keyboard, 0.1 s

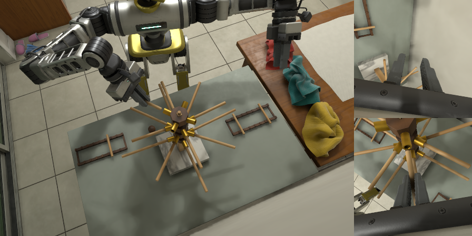R -128 641 354, 43 88 -19, -39 0 -92, 9. L 303 614 464, 5 73 -69, 15 -68 -71, 30. Base. Camera 1005, -4 91 42, 100 4 0

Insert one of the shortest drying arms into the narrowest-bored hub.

R> d2 f1 s2 x9
